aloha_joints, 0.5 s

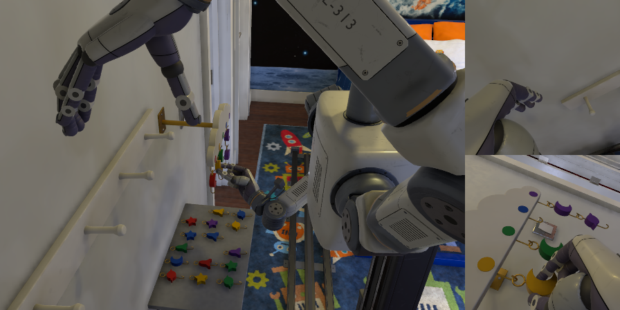R joints -26 34 -33 121 87 93 23, 354 -330 377, 93 -16 33, -15 -99 -4, 6, tips 15 33 124, 15 63 125, 7 45 63, -10 42 56, -22 42 51. L joints 0 136 43 73 125 -96 15, 414 368 921, 0 0 -100, -100 0 0, 96, tips 15 12 123, 21 -106 124, 4 -106 125, -13 -107 122, -28 -104 102. Torso joints 941. Base. Camera 310 763 1120, 1 -85 -53, -100 -1 0
[-0.008, 2.374, 0.745, 1.274, 2.177, -1.668, 0.268, 1.00, 0.015, 0.012, 0.123, 0.021, -0.106, 0.124, 0.004, -0.106, 0.125, -0.013, -0.107, 0.122, -0.028, -0.104, 0.102, -0.445, 0.593, -0.570, 2.106, 1.526, 1.620, 0.398, 0.06, 0.015, 0.033, 0.124, 0.015, 0.063, 0.125, 0.007, 0.045, 0.063, -0.010, 0.042, 0.056, -0.022, 0.042, 0.051, 0.941, 0.000, 0.000, 0.000]

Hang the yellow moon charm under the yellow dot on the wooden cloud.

[-0.008, 2.374, 0.745, 1.273, 2.177, -1.668, 0.269, 1.00, 0.015, 0.012, 0.123, 0.021, -0.106, 0.124, 0.004, -0.106, 0.125, -0.013, -0.107, 0.122, -0.028, -0.104, 0.102, -0.430, 0.584, -0.572, 2.070, 1.496, 1.629, 0.443, 0.00, 0.016, 0.035, 0.124, 0.016, 0.059, 0.125, 0.007, 0.045, 0.063, -0.010, 0.042, 0.056, -0.021, 0.041, 0.051, 0.941, 0.000, 0.000, 0.000]
